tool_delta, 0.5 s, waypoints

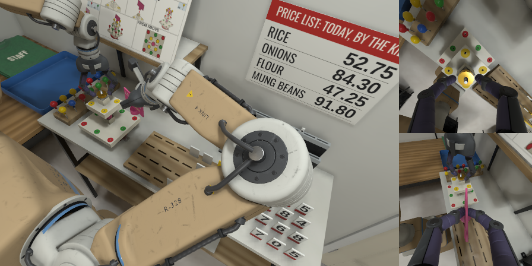R -139 455 471, -47 72 51, 74 0 68, 0, tips 0 -7 145, 0 8 146. L -282 547 593, 0 100 0, 96 0 27, 36, tips 0 27 146, 0 -26 147. Base. Camera 1617, 9 77 63, 99 -12 0

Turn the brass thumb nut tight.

R500500500500500500501t500511495i500483491 L500501500499501377500t500500500i500500500 B500500500
